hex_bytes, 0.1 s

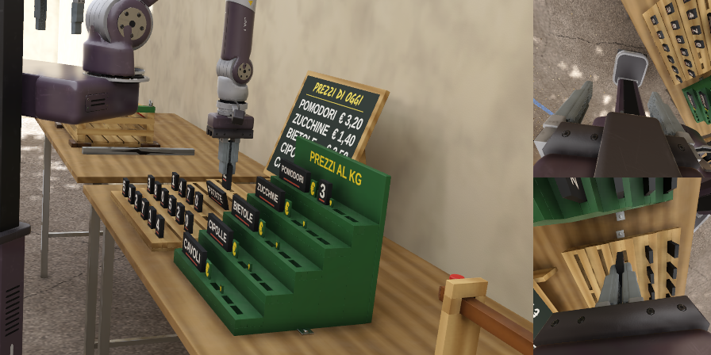R -56 360 1645, 1 100 1, -92 1 -39, 9. L -499 91 1837, 0 100 0, 93 0 -37, 94. Base. Camera 545, 2 22 98, 100 -9 0

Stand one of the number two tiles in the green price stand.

8FA7E975B800800800FFF800800800800800800000800800800
